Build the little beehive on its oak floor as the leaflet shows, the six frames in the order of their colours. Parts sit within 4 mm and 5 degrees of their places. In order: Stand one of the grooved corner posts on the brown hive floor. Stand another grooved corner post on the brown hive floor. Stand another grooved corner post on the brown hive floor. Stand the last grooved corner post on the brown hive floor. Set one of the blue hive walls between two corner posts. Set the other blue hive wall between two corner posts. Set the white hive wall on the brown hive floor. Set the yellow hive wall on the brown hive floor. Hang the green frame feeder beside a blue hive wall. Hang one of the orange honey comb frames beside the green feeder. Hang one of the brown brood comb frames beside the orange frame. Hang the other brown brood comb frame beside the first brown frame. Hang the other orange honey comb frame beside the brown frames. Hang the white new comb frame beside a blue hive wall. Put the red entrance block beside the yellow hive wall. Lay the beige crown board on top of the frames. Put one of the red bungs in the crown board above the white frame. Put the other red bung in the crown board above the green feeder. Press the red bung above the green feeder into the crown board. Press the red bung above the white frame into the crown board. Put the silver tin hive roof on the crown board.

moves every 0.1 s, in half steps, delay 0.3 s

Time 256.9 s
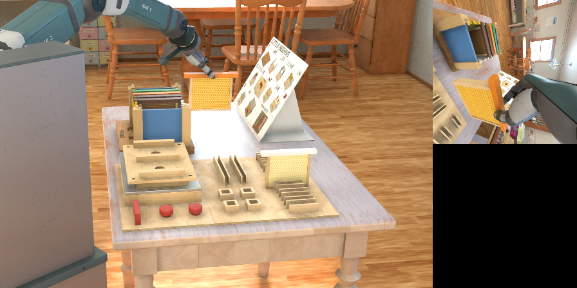C522 R499629712564576512481500598006t516532624i516562625m506544564e434561603

B558500500
B553500498
B547500497
B541500498
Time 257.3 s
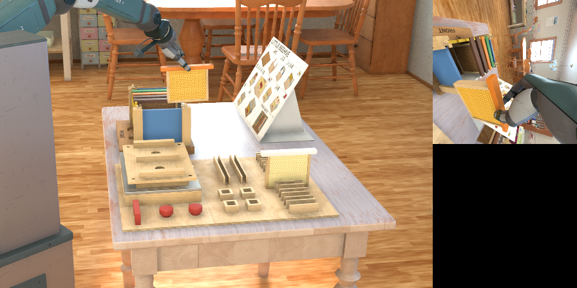C522 R481629732564576511482500598006t516532624i516562625m506544564e415561623

B534500498
B526500498
B518500499
B510500500
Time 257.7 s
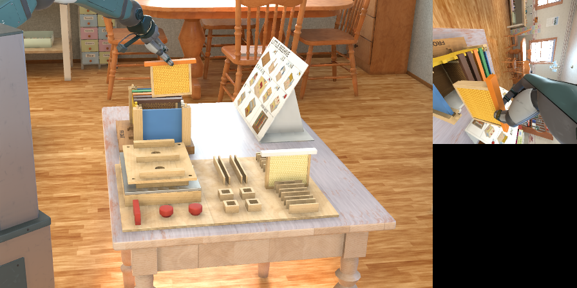C522 R469629745564576511483500599006t516532624i516562625m506544564e401561637

hold
hold
hold
hold
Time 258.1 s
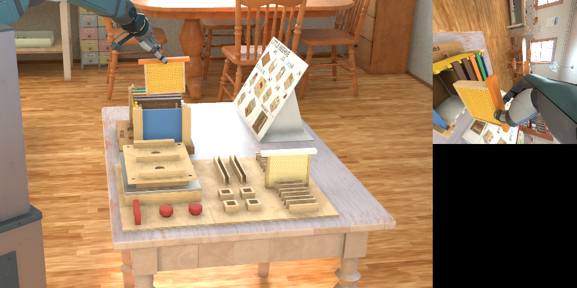C522 R465629749564576511483500599006t516532624i516562625m506544564e395561643

hold
hold
hold
R492506503
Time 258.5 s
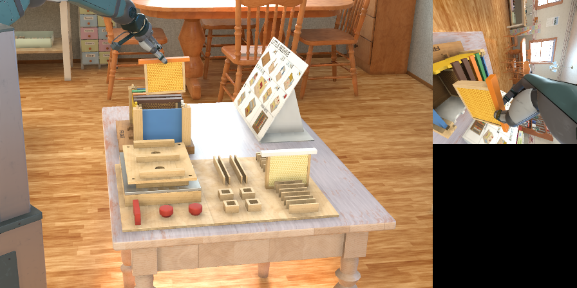C522 R465629749564576511483500599006t516532624i516562625m506544564e395561643

R483514506498498501500
R483516506
R486514504
R489518502501500502500
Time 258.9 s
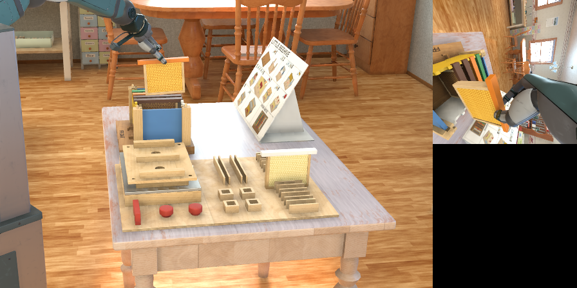C522 R464630750564576511483500599006t516532624i516562625m506544564e395561644

R496524500
R498528501
R500528500
R499530498
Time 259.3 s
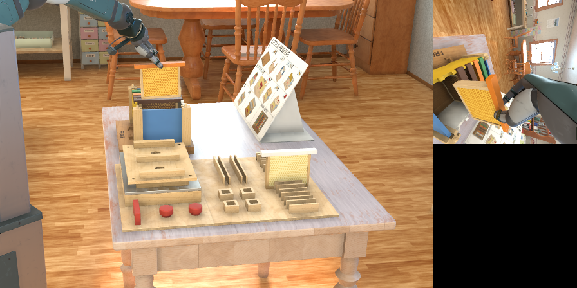C522 R462634751563577511482500598006t516532624i516562625m506544564e394562645

R499528498
R500516500
hold
hold
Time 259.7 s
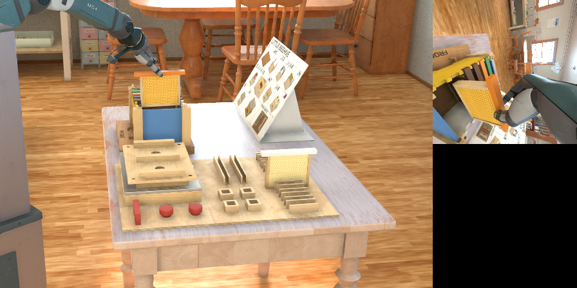C522 R462641751563577511482500598006t516532624i516562625m506544564e395565646

hold
R498528501501498497500
R498560501502498496500
R498574501502498496500
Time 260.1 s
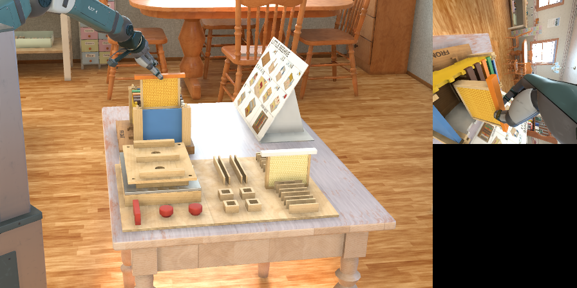C522 R462642751563577511482500598006t516532624i516562625m507544564e395567646

R499566503
R498554501t499511496i501488496m500501499
R498542501502500499500
R499522503
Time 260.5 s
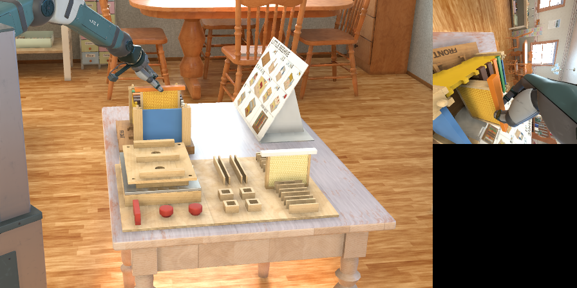C522 R462654751565575513481500598006t516532624i516562625m506544564e396572647

hold
hold
hold
R499504498501502502500
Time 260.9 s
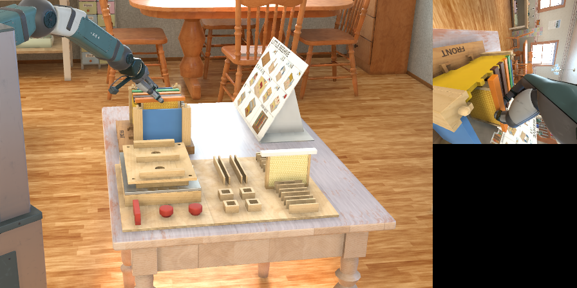C522 R462661752565575513481499598007t515531624i515561625m507545563e397580649

R499508498502504503500
R498508501
R498504504
R498504501500500500500
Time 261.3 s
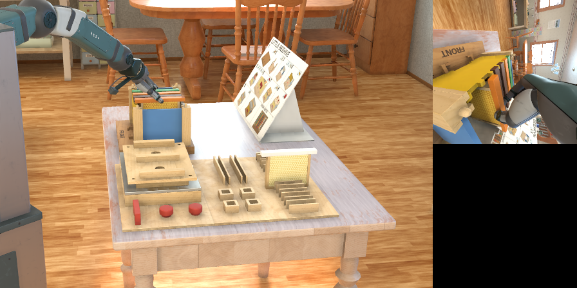C522 R462662751564575513482498598007t515531624i515561625m507545563e396580649

R499504498
hold
hold
R500502500t501509498i502492498
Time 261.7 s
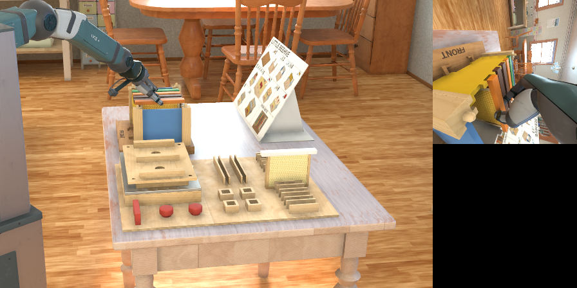C522 R461664752564576513482498598007t515531624i515561625m507545563e397581649

Rt500503499i500497499
Rt500499500i500501500
Rt500498500i500503500
hold
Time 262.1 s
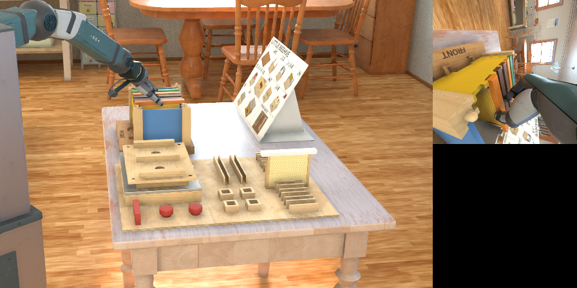C522 R461664752564576513482498598007t515531624i516561625m507545563e397582649

Ri500502500
R500500500i500502500
R500484500i500503501
R500464500
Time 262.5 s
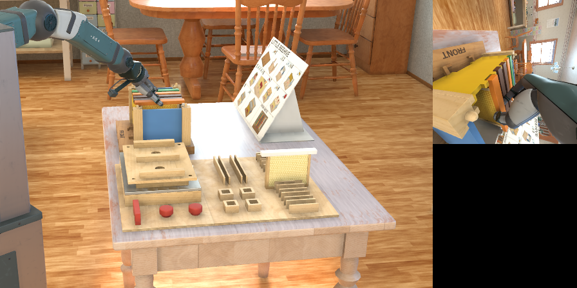C522 R461664752564576513482498598009t515529624i516562625m507545563e397582649

R503440498
R512432492500502500500m500500502
R541450476498506501500m500499507
R575478457497510499500m500499505
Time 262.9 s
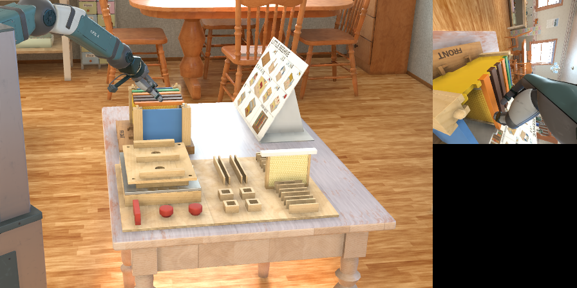C522 R461659752564576513482498598011t515529624i516564626m507545563e396579649

R593496445497514499500m500499507
R597502440497514499500m500500505
R595502437499514498500m500500505
R587504439499514498500
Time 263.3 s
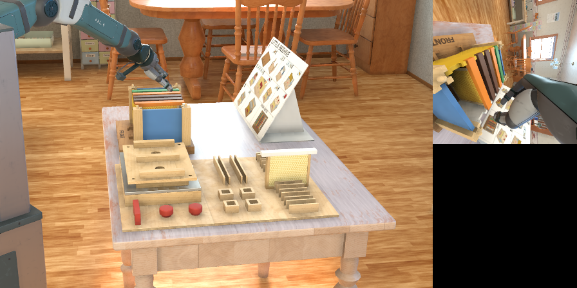C522 R472650745565576509487499599010t515529624i516565626m507544568e399572646

R557502459i499501499
R522500483500504500500m500500501
hold
Rt500499500
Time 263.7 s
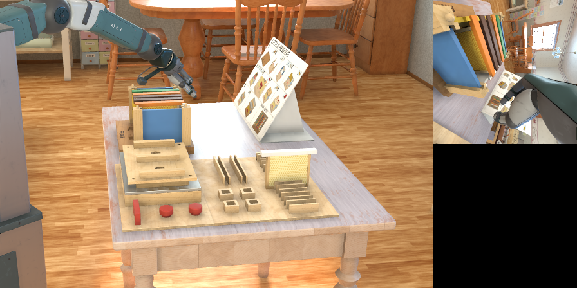C522 R491651733566576502498500600010t515529624i516565626m507544573e407575641

hold
hold
B497500501
B488500504
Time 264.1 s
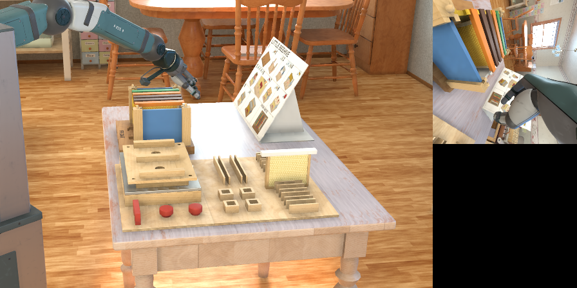C522 R492651732566575501498500600011t515529624i515565625m507544574e408576640

B475500510
R502500496 B461499516
B451499520
B443499522
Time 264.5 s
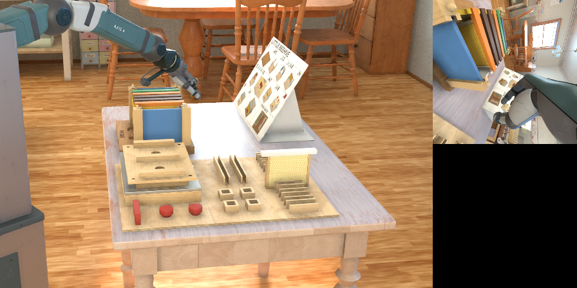C522 R492651731566575501498500600012t515528624i515565625m507544574e409576639

R500500500 B438499523
R498500501 B435498525
B437499525
B442499522
